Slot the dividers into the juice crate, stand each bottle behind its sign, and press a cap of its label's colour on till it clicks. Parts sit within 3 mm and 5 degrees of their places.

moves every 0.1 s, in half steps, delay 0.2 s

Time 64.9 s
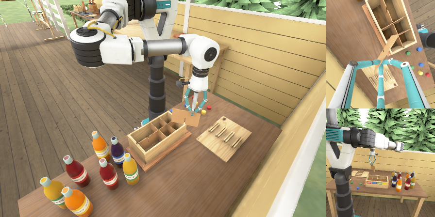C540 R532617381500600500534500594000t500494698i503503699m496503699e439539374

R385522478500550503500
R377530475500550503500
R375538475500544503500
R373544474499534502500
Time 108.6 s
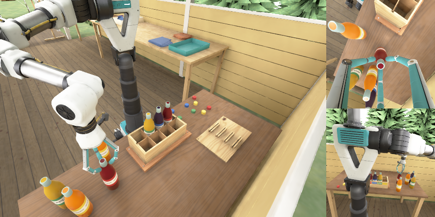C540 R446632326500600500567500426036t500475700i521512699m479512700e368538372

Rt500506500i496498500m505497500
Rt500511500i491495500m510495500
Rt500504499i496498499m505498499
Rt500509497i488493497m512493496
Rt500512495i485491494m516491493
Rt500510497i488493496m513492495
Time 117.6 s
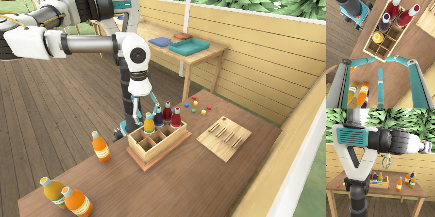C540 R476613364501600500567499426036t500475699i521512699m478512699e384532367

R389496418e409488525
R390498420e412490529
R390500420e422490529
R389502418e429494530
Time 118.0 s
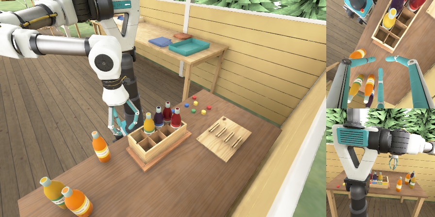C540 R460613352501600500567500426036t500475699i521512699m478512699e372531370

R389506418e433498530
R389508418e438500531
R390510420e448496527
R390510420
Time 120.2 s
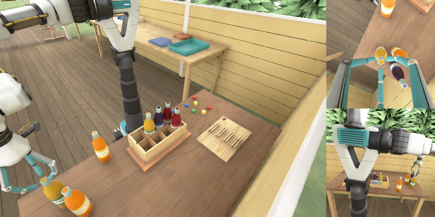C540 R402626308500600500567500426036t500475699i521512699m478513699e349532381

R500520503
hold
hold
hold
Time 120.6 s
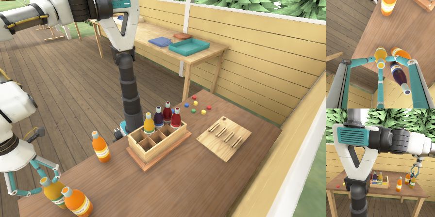C540 R402632308500600500567500426036t500475699i521512699m478513699e350533380

hold
Rt500504500i495497500m505497500
Rt500510500i491495500m509495500
Rt500501500i499499500m501499500
Rt500505499i493496498m507496498
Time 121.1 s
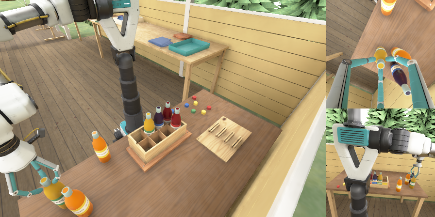C540 R402632308500600500567500426026t500480699i517510699m483510699e350533380

Rt500510497i486492495m514492495
Rt500518494i478487491m522487491
Rt500513496i481490493m517490493
Rt500509497i485492494m514492495
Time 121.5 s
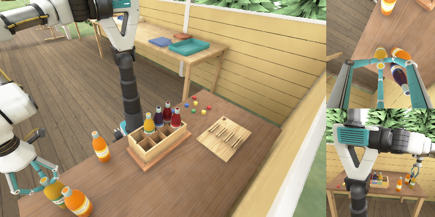C540 R402632308500600500567500426018t500485698i514508699m487507698e350533380

R501488506
R502472507i485491494
R515456513t500510497i484491494m515492494
R534444525t500512496i482490493m517491493
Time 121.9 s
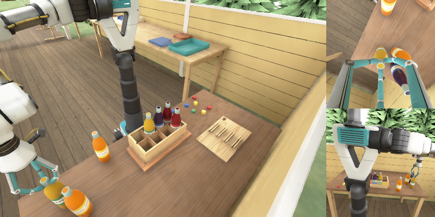C540 R402631308500600500567500426018t500485698i514508699m487507699e349532380

R558438545t500513496i480488492m520490492
R581430562t500514495i479488491m521489491
R596426573
R604426578
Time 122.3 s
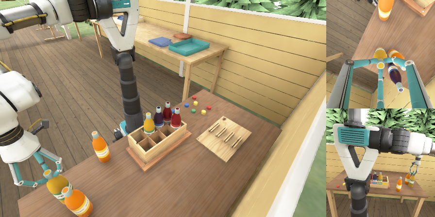C540 R410623313500600500567500426018t500485698i513508699m487507698e348530381

R607432581e525486483
R608436582e533484479
R607440584e535486479
R609444585e542488476
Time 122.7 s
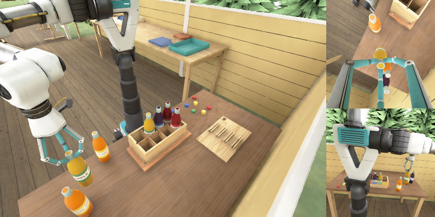C540 R427612326500600499567500426018t500485698i513508699m487507698e352528379

R609448585e552492473
R612450584e561492471
R613454586e567486470
R615458587
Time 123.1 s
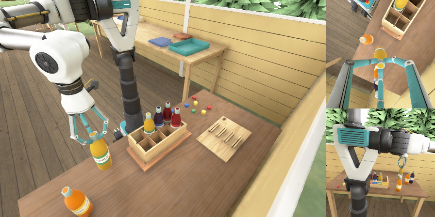C540 R443605338500600499567500426018t500485698i513508699m487507698e358527375

R614462588
R614464588
R614468588
R614468588e598490478
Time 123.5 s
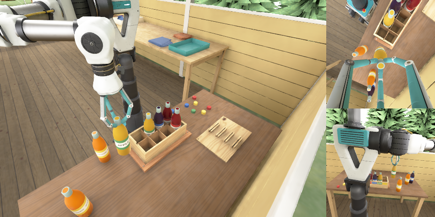C540 R464599353500600500567500426018t500485698i513508699m487507698e374525369

R614470588e602488483
R613472586e608486488
R604476578e598490492
R588480567e584490497
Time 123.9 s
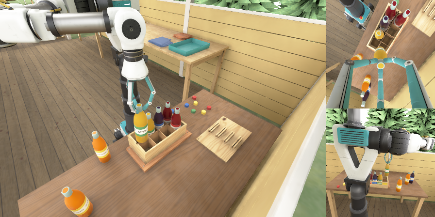C540 R483595367500600500567500426018t500485698i513508699m487507698e392523366

R562496551m522490491
R535526530
R514550515
R502560507
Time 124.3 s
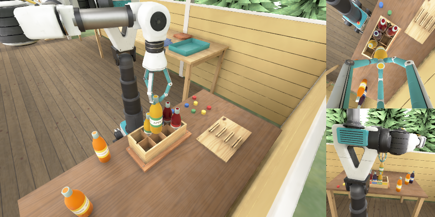C540 R495594376500600500567500426017t500485698i514508699m487508699e404522365

R499550504
hold
hold
R500498503
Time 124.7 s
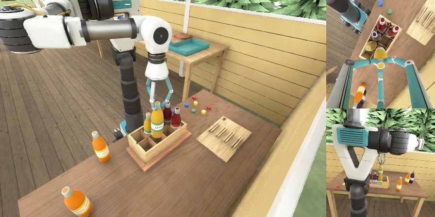C540 R495603376500600500567500426017t500485698i514508699m487508698e404527365

hold
hold
Rt500513496i478488490
hold
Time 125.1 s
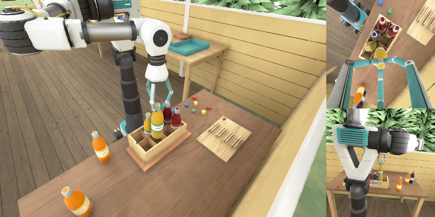C540 R495604376500600500567500426017t500485698i514508699m487508698e404528365

R500498503
R502506501
R503526500
R502550501
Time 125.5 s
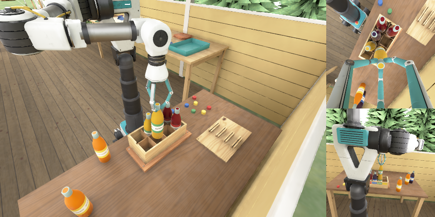C540 R495605376500600500567500426017t500485698i514508699m487508698e404528365

R500572503e503534502
R500584503e505540504
R500584503e502540504
R501576506
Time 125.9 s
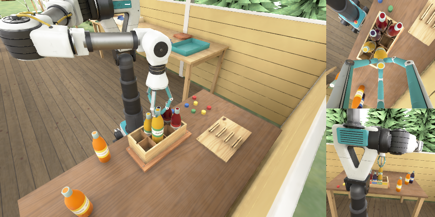C540 R496616375500600500567500426017t500485698i514508699m487508698e405533366

R499560504
R500544503
R500524503
hold
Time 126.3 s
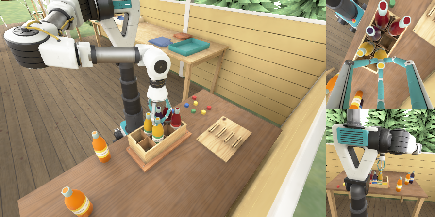C540 R496628375500600500567500426017t500485698i514508699m487508698e406539366

hold
hold
hold
R500498503t500507498i488494496m511494496
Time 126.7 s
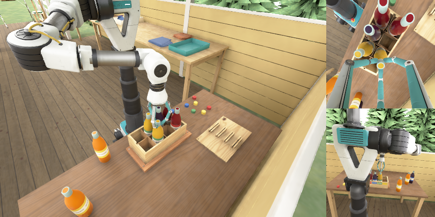C540 R496630376500600500567500426017t500485698i514508699m487508698e406540367

Rt500500501i500500501m500500501
Rt500499500i501500500m499501500
Rt500499500i501501500m499501500
Rt500498499i501501499m499501499
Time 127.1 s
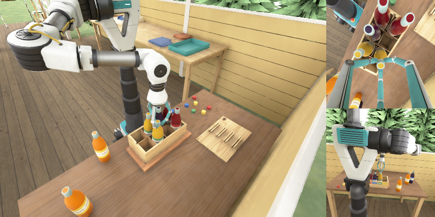C540 R496630376500600500567500426021t500483699i515509700m485508699e406540367

R500500503t500498499i502501499m498501499
Rt500494500i505503500m495503500
Rt500493501i505503501m495503501
Rt500495501i504502501m496502501
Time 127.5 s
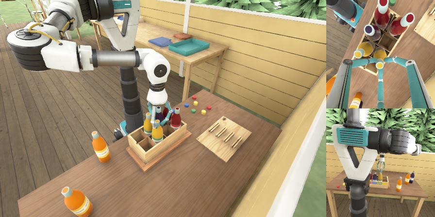C540 R496630376500600500567500426027t500479698i517510699m483510698e406540367

Rt500499501
Rm499501500
hold
R500496503
R500492503
R500480503
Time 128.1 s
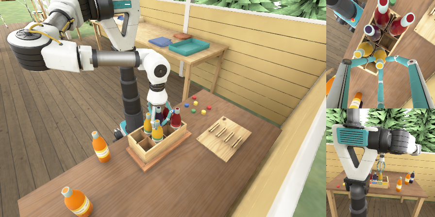C540 R496630376500600500567500426036t500475700i521512700m479512699e406540367

R500460503
R498444503
R495440504
R477450498
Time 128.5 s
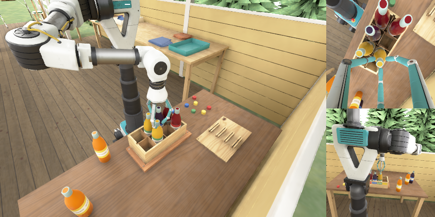C540 R496625376500600500567500426036t500475700i521512700m479512699e405538366

R450466491e445476497
R417480481
R389488476
R370490471
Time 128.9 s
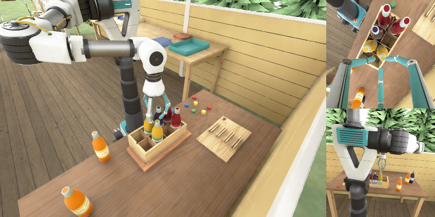C540 R489619374500600500567499426036t500475700i521512700m479513699e398534366

R362490471
R361490470
R362492471e364484539
R362494471e371482547
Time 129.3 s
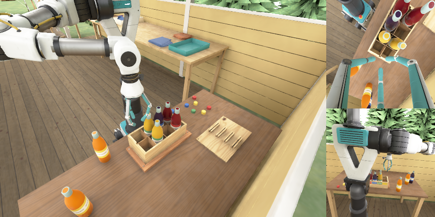C540 R467617368501600500567499426036t500475700i521512700m479513699e375533369

R362496471
R365502471
R367510472
R386520476
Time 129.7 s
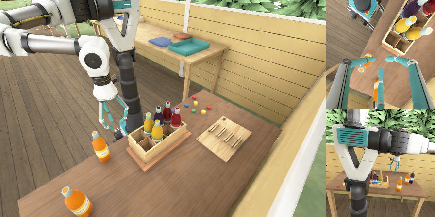C540 R444617363501600500567499426036t500475700i521512700m479513699e354530377

R416526483
R447526491
hold
hold
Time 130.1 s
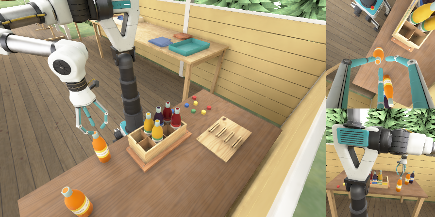C540 R428621359501600500567500426036t500475700i521512700m479513699e342530385

hold
hold
R500512503
R502526501
R502536501
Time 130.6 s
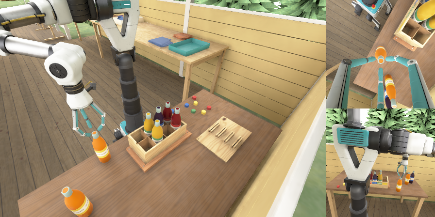C540 R427622359500600500567500426036t500475700i521512700m479513699e341530386

R502538501
R502536504
R499532504
R500522503
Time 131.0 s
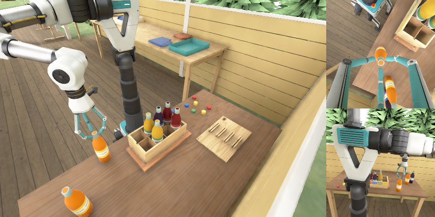C540 R427628359500600500567500426036t500475700i521512700m479513699e342532385

hold
hold
hold
hold
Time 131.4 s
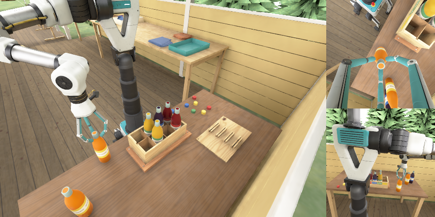C540 R427632359500600500567500426036t500475700i521512700m479513699e343533385

Rt500506500i495497500m504497500
Rt500512500i491495500m509494500
Rt500504499i495497499m504497499
Rt500509497i488493496m512493496
Rt500511495i483491493m515492494
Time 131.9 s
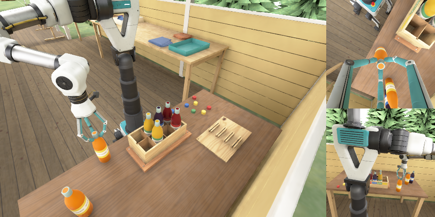C540 R427632359500600500567500426022t500483700i516509700m485509699e343533385

Rt500509497i486492495m513493496
R502486504t500510497i484491494m514492495
R502466504
R512438507t500510497m516492494
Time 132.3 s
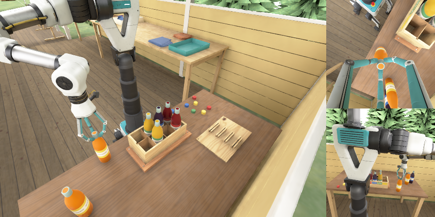C540 R427632359500600500567500426019t500485698i514508699m486508699e343533385

R529412514t500512496i482490493m518491493e505472494
R548394523t500514495i479489491m520490492e519470484
R565388530t500515495i478488491m521489492
R576392536
